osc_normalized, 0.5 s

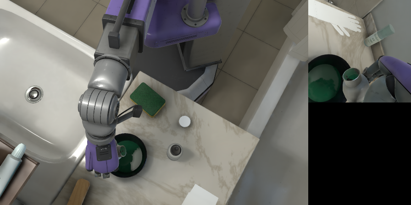R 312 556 104, 19 -18 -96, 9 98 -16, 37, tips 15 17 122, 22 67 123, 5 70 123, -12 68 119, -27 64 108. Camera 198 653 911, -5 -25 -97, -97 24 -1

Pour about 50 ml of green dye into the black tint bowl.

[-0.053, 0.002, 0.100, 0.079, 0.391, -0.111, 0.54, 0.000, 0.000, 0.000, 0.000, 0.000, 0.000, 0.000, 0.000, 0.000, 0.000, 0.000, 0.000, 0.000, 0.000, 0.000]
